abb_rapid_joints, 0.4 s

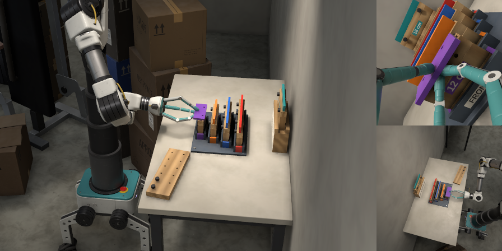R joints 37 43 -116 106 -59 -92 -55, 462 -135 101, 99 0 -12, -12 0 -99, 6, tips 0 -14 199, 5 4 200, -6 4 199. Torso joints 521. Base. Camera 673 -2068 1381, -10 82 -57, 99 13 0
MoveAbsJ [36.8,43.0,-116.1,105.5,-58.9,-92.3,-54.8], vmax, fine, tool0;
g_MoveTo 5.7;
Set_thumb [0.0,-14.2,199.2];
Set_index [5.2,4.0,199.8];
Set_middle [-5.7,4.1,199.4];
Set_torso [520.6];
Set_base [0.0,0.0,0.0];

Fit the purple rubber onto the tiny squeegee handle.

MoveAbsJ [37.1,43.5,-116.0,106.8,-58.5,-92.1,-55.6], vmax, fine, tool0;
g_MoveTo 0.0;
Set_thumb [0.0,-3.7,196.4];
Set_index [-6.2,-3.9,194.3];
Set_middle [5.8,-3.9,194.0];
